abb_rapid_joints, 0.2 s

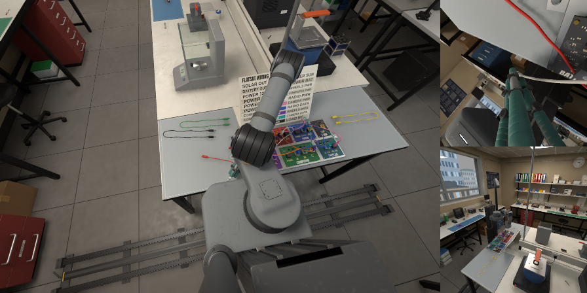R joints -9 45 71 125 0 48 -106, 249 53 934, -58 60 -56, 38 -40 -83, 16. Torso joints 893. Base. Camera 3 158 1707, 46 -8 -89, -17 -98 0
MoveAbsJ [-9.1,44.7,70.8,124.9,0.5,47.6,-106.3], vmax, fine, tool0;
g_MoveTo 15.6;
Set_torso [892.8];
Set_base [0.0,0.0,0.0];

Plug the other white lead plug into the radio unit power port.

MoveAbsJ [-8.1,43.1,58.8,132.1,-2.0,54.0,-106.7], vmax, fine, tool0;
g_MoveTo 10.0;
Set_base [0.0,-0.2,0.0];
